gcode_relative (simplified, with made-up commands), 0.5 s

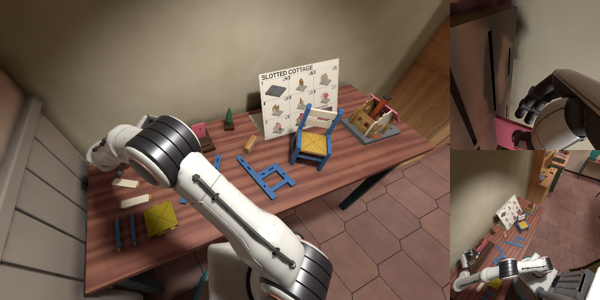R 639 318 80, 26 -86 -44, 96 28 0, 21, tips 22 46 176, 34 88 178, 9 88 178, -14 57 94, -31 56 84. Base. Camera 17 151 726, 63 -7 -78, -10 -99 0

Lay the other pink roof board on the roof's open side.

G91 G1 X0.2 Y-0.4 Z-0.4 A0.0 B0.0 C0.0 S11.0
M100 (thumb) 0.4 4.1 0.0
M100 (index) 0.1 -7.3 0.1
M100 (middle) 0.0 -6.0 0.1
